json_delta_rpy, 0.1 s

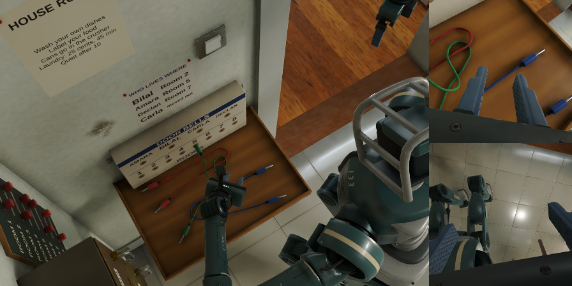R 247 -335 437, 0 0 -100, 0 -100 0, 110. L 420 149 100, 18 -68 -71, -97 -26 1, 32. Base. Camera 108 535 1536, 28 -29 -92, -82 -57 -7

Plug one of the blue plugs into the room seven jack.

{"left": {"position": {"x": -14.9, "y": 1.2, "z": -1.6}, "rotation": {"roll": -0.1, "pitch": 0.0, "yaw": -6.0}}}
